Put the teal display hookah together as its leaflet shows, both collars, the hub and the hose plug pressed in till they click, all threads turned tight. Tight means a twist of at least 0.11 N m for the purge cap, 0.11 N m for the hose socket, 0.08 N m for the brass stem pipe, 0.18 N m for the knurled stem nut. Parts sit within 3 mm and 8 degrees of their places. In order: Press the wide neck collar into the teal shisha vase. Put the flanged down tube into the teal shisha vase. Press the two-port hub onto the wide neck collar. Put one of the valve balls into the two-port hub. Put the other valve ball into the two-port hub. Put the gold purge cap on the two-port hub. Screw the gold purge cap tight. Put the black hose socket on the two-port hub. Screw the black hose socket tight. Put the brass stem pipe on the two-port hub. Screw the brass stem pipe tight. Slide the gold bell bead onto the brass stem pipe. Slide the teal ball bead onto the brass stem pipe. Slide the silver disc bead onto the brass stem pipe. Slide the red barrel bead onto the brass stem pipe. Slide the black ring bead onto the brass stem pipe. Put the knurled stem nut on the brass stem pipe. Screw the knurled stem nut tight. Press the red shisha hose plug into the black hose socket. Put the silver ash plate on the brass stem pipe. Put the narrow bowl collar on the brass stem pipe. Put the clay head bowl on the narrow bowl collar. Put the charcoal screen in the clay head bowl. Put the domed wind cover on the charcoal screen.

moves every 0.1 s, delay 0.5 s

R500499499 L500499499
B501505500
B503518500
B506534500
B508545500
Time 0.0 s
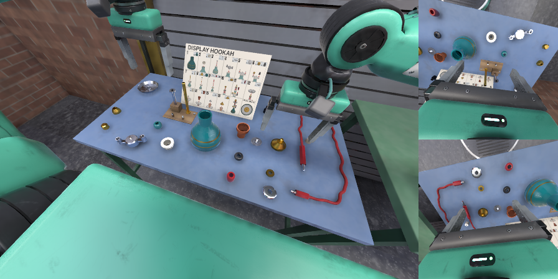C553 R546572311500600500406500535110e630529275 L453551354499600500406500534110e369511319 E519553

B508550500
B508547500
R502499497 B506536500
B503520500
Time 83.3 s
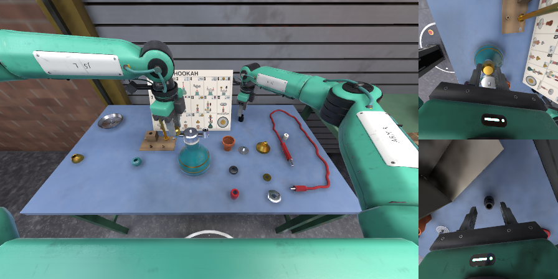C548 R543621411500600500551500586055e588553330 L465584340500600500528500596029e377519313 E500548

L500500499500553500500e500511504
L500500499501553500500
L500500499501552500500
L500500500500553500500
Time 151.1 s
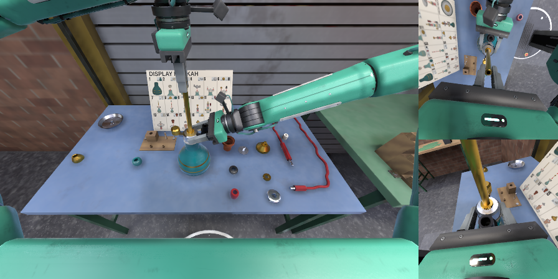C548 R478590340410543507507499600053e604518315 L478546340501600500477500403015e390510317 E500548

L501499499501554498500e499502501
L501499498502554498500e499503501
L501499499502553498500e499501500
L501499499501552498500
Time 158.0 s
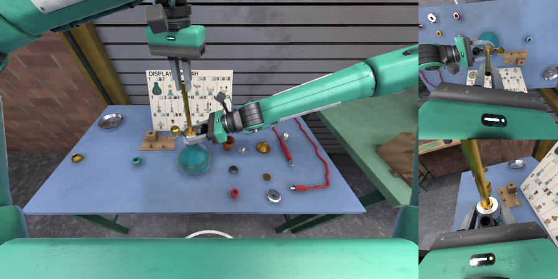C548 R478590340410543507507499600053e604518315 L478546340500600500403500526015e390513319 E500548

hold
L500500499500506499500e498494496
L500500499500511499500e498489493
L500500499500509499500
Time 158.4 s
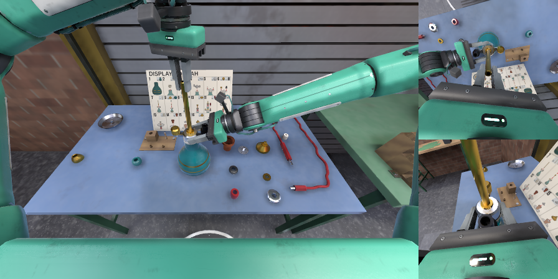C548 R478590340410543507507499600053e604518315 L478546340500600499409500541015e391515320 E500548

hold
hold
hold
hold
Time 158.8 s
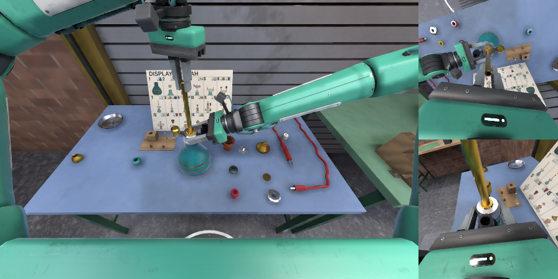C548 R478590340410543507507499600053e604519315 L478546340500600499411500546015e390512319 E500548

hold
hold
L500500500
hold
hold
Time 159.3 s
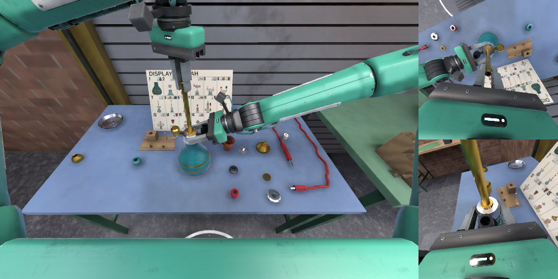C548 R478590340410543507507500600053e604519315 L478546340500600499414500551014e390512319 E500548

L501500500500506499500
L501500500500511499500
L500500500500509499500
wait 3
R500506498 L500500500500500499512
R500505498500500497522
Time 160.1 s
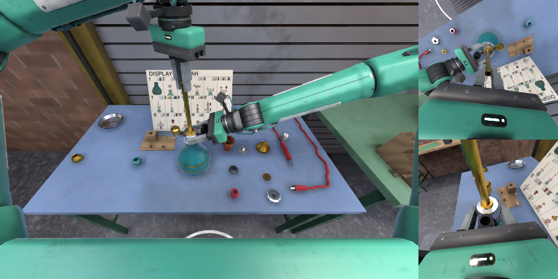C548 R478590340410543507507500600053e604519315 L478546340499600499419500559014e391513319 E500548

R500504498 L500500499
hold
hold
R502498498 L500497498
R510494499 L499486499
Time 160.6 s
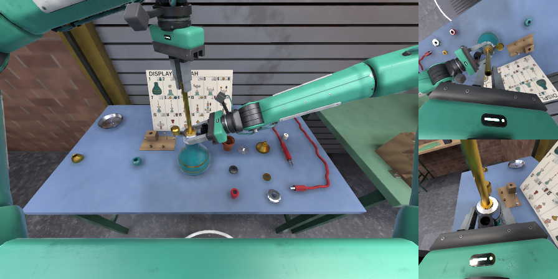C548 R478591340410543507507500600057e604518315 L478546340500600499420500559026e390513319 E500548

R520489499 L496473499500499500540e502486493
R529485498 L483466498499494501540e494474481
R534482497 L468465498496489503531e486469472
R538484497 L457466499495486503500e482472469
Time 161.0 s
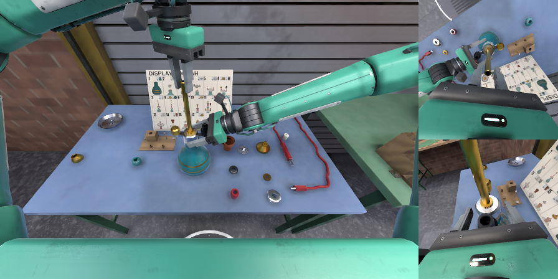C548 R478591339411545507507500600075e603517315 L478546340500600499420501560026e390513319 E500548

R542487499e519480469 L453470500494484503500e481476468
R545489500e533500469 L449478499494483503500e479481467
R544491500499499500500e542515471 L447487499494483503500e478487469
R536494500e536519477 L447500499493482503500e477493471
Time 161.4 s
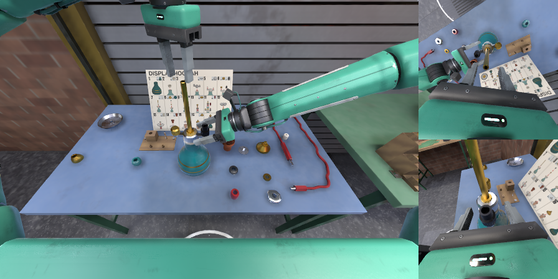C548 R488587338411545507507500600075e607506305 L473535340499600497416501555069e387503311 E500548

R524496500e523514484 L448512499492481503500e475503478
R511498500e511507492 L449523499492480502500e472515485
L452530499491479501500e471522489
R499500499 L457535498492480500500e472524490
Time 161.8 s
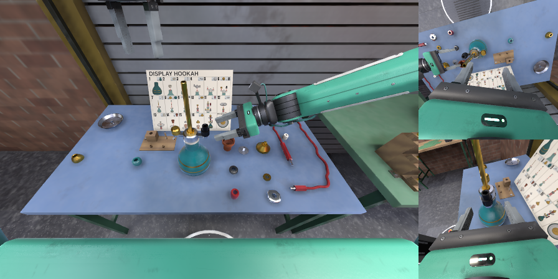C548 R506581338411545507507500600075e621504291 L452524341497599488406501533070e378495297 E500548

L460537498493482500500e473525490
L462538498493483500500e475526490
L463539499493484499500e477527490
L463540499494484498500e478528489
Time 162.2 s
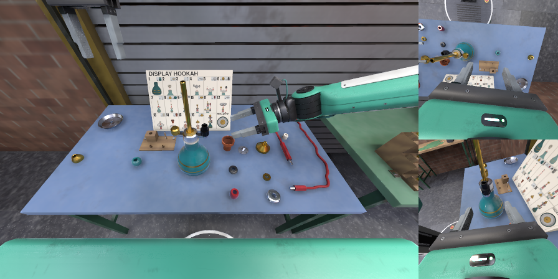C548 R514580338411545506507500600075e627508287 L430531341499597476400501505070e365500289 E500548

L464539499494484498500
L464539500494484498500
L464540500494484498500
L465539500495484497500
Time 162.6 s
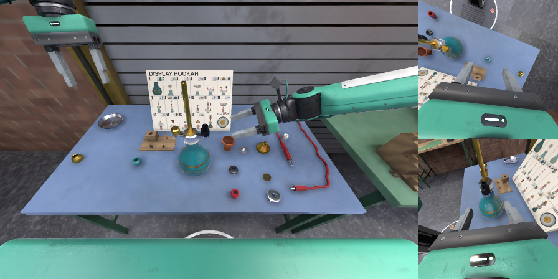C548 R514580338411545506507500600075e627508287 L414547341508594466402500478070e354511284 E500548

L464539500495484497500
L465539500495484497500
L465539500495484496500
L465539501496483496500
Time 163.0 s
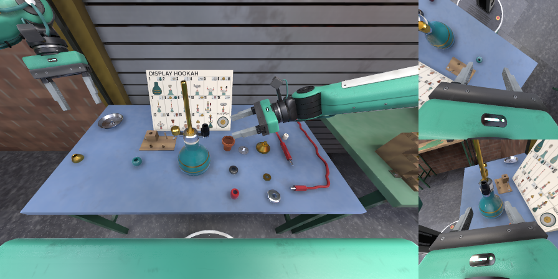C548 R514580338411545506507500600075e627507286 L398564341520590460410500456070e345523279 E500548

L465539501496483496500
L464539501496484495500
L465539502496484495500
L466539502497484495500e497520499
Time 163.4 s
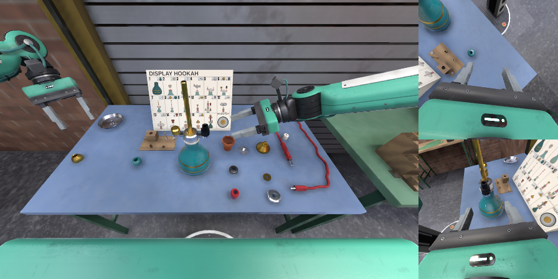C548 R514580338411545506507500600075e627508286 L383582341534585460424500436070e339535273 E500548

L465539502497484495500e498522500
R501499499 L465538502498484495500e500516504
L467537503498484495500
L474528502499488496500
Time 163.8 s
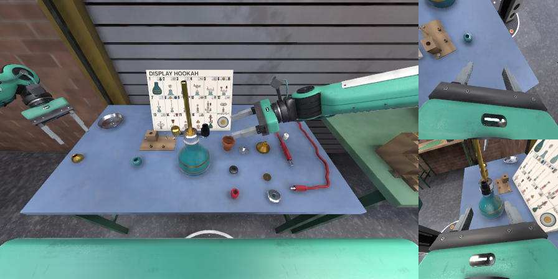C548 R514580338411545506507500600075e628508287 L367599342550579464442500419070e337543270 E500548

L482520501499491497500
L492509500
hold
L501498500
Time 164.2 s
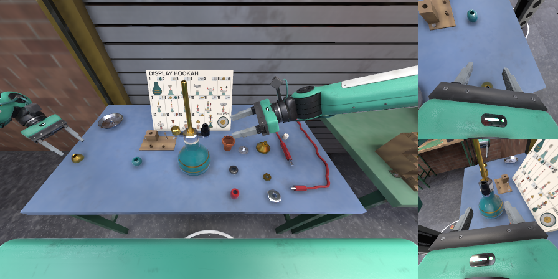C548 R514580338411545506507500600075e628507286 L352616344563573474462499407070e337551271 E500548

hold
R501499499 L500500500
R503497499 L500509500501500500500
R505495499e504502497 L499517501e502510507
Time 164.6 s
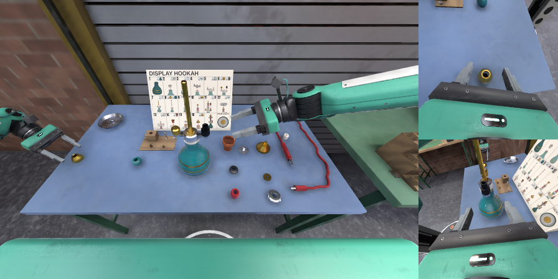C548 R515580338411545506507500600075e628507286 L345624344568570480473499404070e337553273 E500548

R505496499 L499520501501500501500
L500518500
L501510500
hold
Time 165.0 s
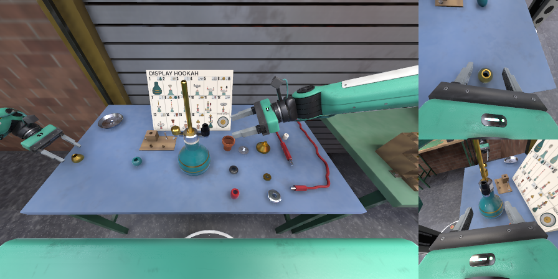C548 R515579338411545506507500600075e628507286 L345624345568570480473499404070e337553273 E500548

hold
L501498499500500500460
L501498499500500500460
L501499499500500500460
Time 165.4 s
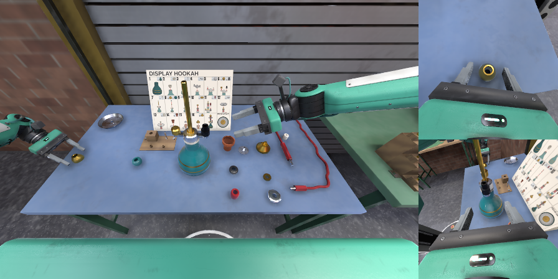C548 R516579338411545506507501600075e629508285 L345632345568571481472500404070e338557276 E500548

L501499499500500500460
L501497499500500500490
L502486499500500500490
L507473499500500500490
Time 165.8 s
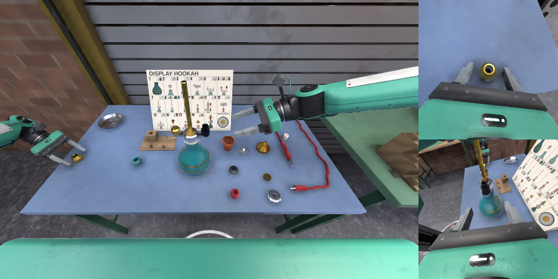C548 R516579338411545506507500600075e629508285 L345633345568571481472500404055e338557276 E500548

L521466498
L536465498
R501499499 L543465498
L545466499
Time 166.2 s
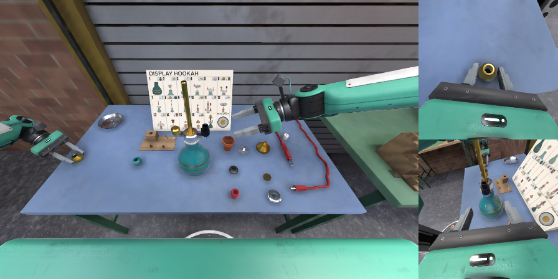C548 R516579338411545506507500600075e629508285 L345632345568571481472500404045e338556275 E500548

L545467499
L545467499e499493494
L544466498e500491497
L544466498
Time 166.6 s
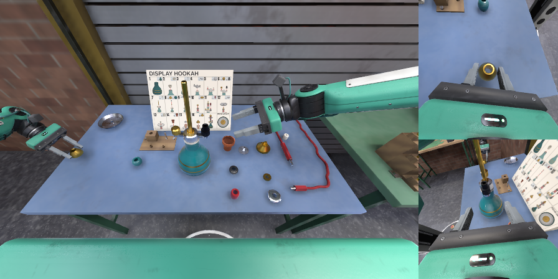C548 R516579338411545506507500600075e629508285 L355619345568571481472500404045e335553267 E500548

L545467499500500500500
L545467499
L545467498
L545467498
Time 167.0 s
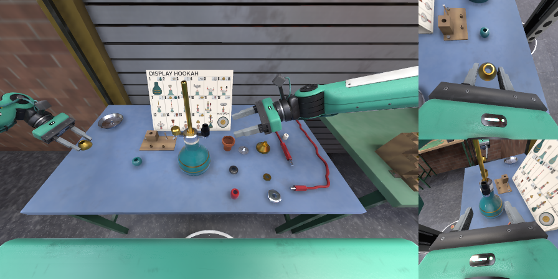C548 R516579338411545506507500600075e629508285 L374606345568571481472500404045e334551263 E500548

L545467499e505486513
L545467499
L544467499
L544467498
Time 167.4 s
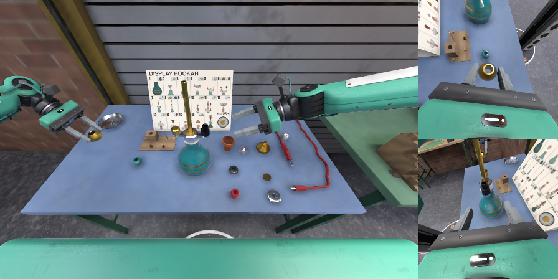C548 R516579338411545506507500600075e629508285 L393592344567571481473500404045e335548264 E500548

L544468498
L545468498e512480521
L545467499e514477522
L545467498e516477523
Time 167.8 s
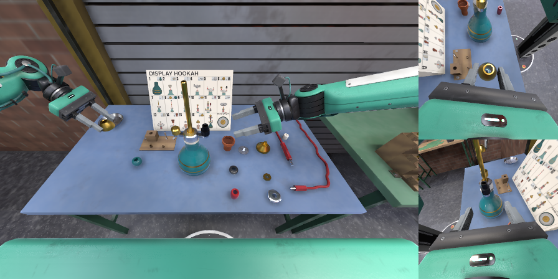C548 R516578338411545506507500600075e629508285 L412578344568571481473500404045e337542270 E500548

L544467498e517478523
L543467498e519478523
L544467499e522477524
L544468499e523477523
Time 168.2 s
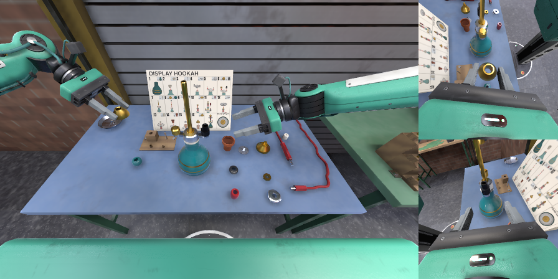C548 R516578338411545506507500600075e629508285 L430565343568571481473500404045e342534279 E500548

L544468498e525475522
L542469497e526476520
L533475498e522482516
L523483499e516488512
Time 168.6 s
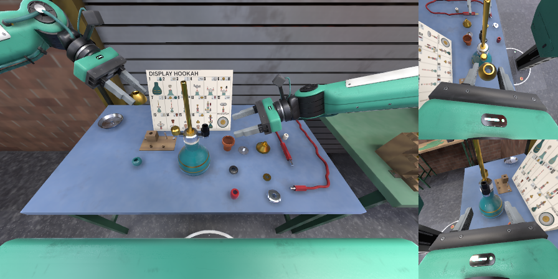C548 R516578338411545506507500600075e629508285 L449551343568571481473500404045e350524288 E500548

L511491499
hold
hold
hold
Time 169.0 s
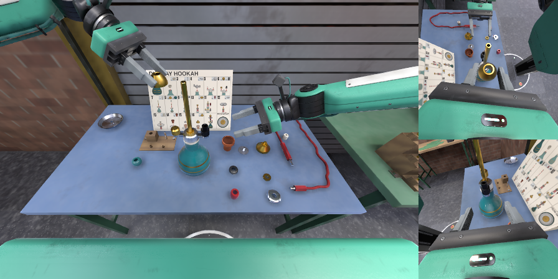C548 R516578338411545506507500600075e628508285 L467538342568571481473500404045e360514295 E500548

hold
hold
R499499499
hold
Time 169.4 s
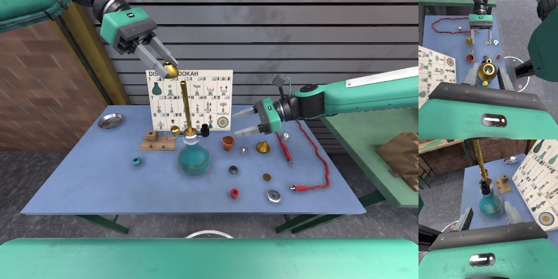C548 R516579338411545506507500600075e629508285 L471535342568571481473501404045e362513297 E500548

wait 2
L509500496
L518502493
L521503493
L517502494
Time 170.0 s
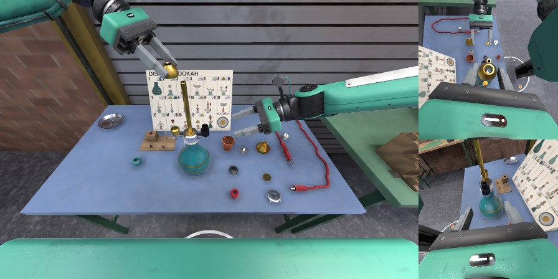C548 R515579338411545506507500600075e628508285 L471535342568571481473501404045e362513297 E500548

L509504496
L502508498
L499512499e499503501
L499516499499500500500e499505502
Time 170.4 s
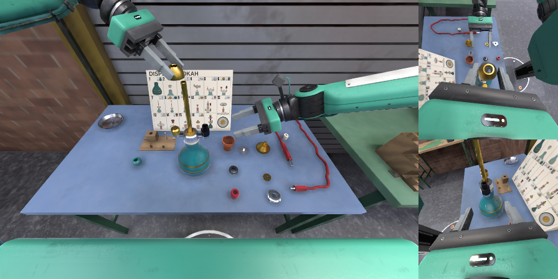C548 R515579338411545506507500600075e628508285 L477536341568571481473501404045e364512299 E500548

L500524499e497509503
L500532499e497512505
L500534499e496513505
L499535500e497514505
